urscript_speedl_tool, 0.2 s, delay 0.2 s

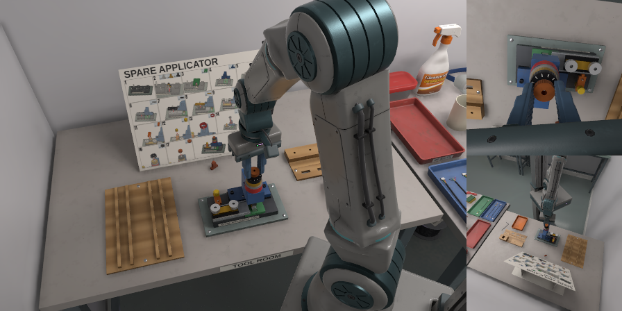R 34 698 624, 0 100 0, -91 0 -42, 25. Base. Camera 1677, -2 72 69, 100 2 0

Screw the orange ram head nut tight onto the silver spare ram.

speedl(in_tool([0.000, 0.000, 0.000, 0.00, 0.00, 0.00]), a=5)
rq_move(163)
set_base([0.000, 0.000, 0.00])
